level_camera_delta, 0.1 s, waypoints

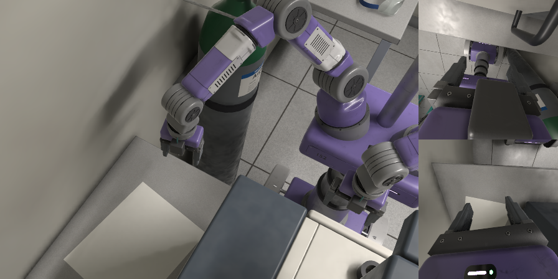R -14 1036 579, 0 100 0, 96 0 -28, 73. L 385 992 419, 0 100 0, -87 0 49, 94. Camera 1213, 5 85 52, 100 -6 0

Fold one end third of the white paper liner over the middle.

R490519470500467500471 L500500500
